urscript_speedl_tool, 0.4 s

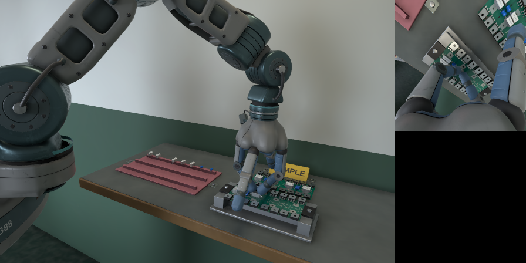R 143 282 564, 0 100 0, 86 0 -50, 1, tips 0 -10 157, 120 0 142, 0 10 157, -120 0 142. Base. Camera 341, 1 27 96, 100 -3 0

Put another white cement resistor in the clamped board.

speedl(in_tool([0.000, 0.000, 0.000, 0.00, 0.00, 0.00]), a=5)
rq_move(235)
set_thumb([0.000, -0.010, 0.001])
set_index([0.008, 0.000, -0.005])
set_middle([0.000, 0.012, 0.002])
set_ring([-0.008, 0.000, -0.005])
set_base([0.000, 0.000, 0.000])
